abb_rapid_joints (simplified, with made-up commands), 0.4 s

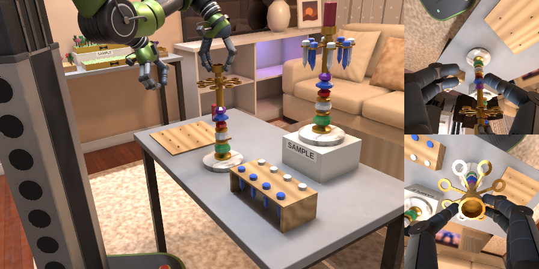R joints -56 17 89 -41 -101 -101, 408 146 331, 0 0 -100, -84 54 0, 37, tips 0 -28 145, 12 26 147, -12 25 147. L joints -62 -47 129 -42 -94 -44, 219 182 268, 31 -14 -94, 42 91 0, 36, tips 0 27 129, 12 -26 131, -12 -26 131. Torso joints 827. Base. Camera 379 -888 538, -3 92 -39, 100 1 -7
T_ROB_R: MoveAbsJ [-56.4,16.6,89.2,-41.0,-101.4,-100.9], v10, fine, tool0;
T_ROB_R: g_MoveTo 36.7;
T_ROB_R: Set_thumb [0.0,-28.3,145.2];
T_ROB_R: Set_index [11.5,26.0,147.3];
T_ROB_R: Set_middle [-11.5,25.0,146.6];
T_ROB_L: MoveAbsJ [-62.0,-47.3,129.1,-42.3,-94.3,-44.2], v10, fine, tool0;
T_ROB_L: g_MoveTo 36.2;
T_ROB_L: Set_thumb [0.0,27.1,129.4];
T_ROB_L: Set_index [11.5,-26.2,130.7];
T_ROB_L: Set_middle [-11.5,-26.2,130.9];
Set_torso [827.5];
Set_base [0.0,0.0,0.0];

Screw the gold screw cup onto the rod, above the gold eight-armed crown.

T_ROB_R: MoveAbsJ [-52.4,8.4,100.1,-19.9,-73.8,-149.9], v300, fine, tool0;
T_ROB_R: g_MoveTo 41.1;
T_ROB_R: Set_thumb [0.0,-28.9,145.2];
T_ROB_R: Set_index [11.5,30.4,147.3];
T_ROB_R: Set_middle [-11.5,28.6,146.6];
T_ROB_L: MoveAbsJ [-61.8,-47.4,129.1,-42.3,-94.1,-44.3], v10, fine, tool0;
T_ROB_L: g_MoveTo 36.5;
T_ROB_L: Set_thumb [0.0,27.5,129.4];
T_ROB_L: Set_index [11.5,-26.4,130.7];
T_ROB_L: Set_middle [-11.5,-26.7,130.9];
